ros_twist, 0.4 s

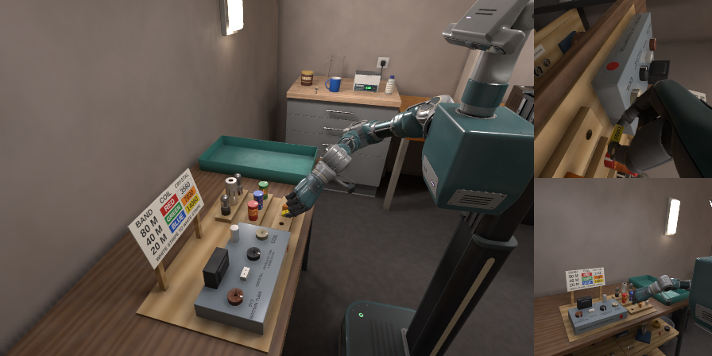R 470 7 85, 66 -6 -75, 9 100 0, 9, tips 15 29 124, 15 61 125, 6 45 65, -10 42 57, -21 41 52. Base. Camera 397 721 668, 17 -83 -54, -98 -20 0

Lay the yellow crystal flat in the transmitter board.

twist: {linear: {x: 0.015, y: 0.002, z: 0.019}, angular: {x: 0.06, y: 0.71, z: 0.02}}
gripper: {position: 0.000}
thumb: {thumb_x: 0.000, thumb_y: 0.000, thumb_z: 0.000}
index: {index_x: 0.000, index_y: 0.000, index_z: 0.000}
middle: {middle_x: 0.000, middle_y: 0.000, middle_z: 0.000}
ring: {ring_x: 0.000, ring_y: 0.000, ring_z: 0.000}
little: {little_x: 0.000, little_y: 0.000, little_z: 0.000}
cmd_vel: {linear: {x: 0.000, y: 0.000}, angular: {z: 0.000}}
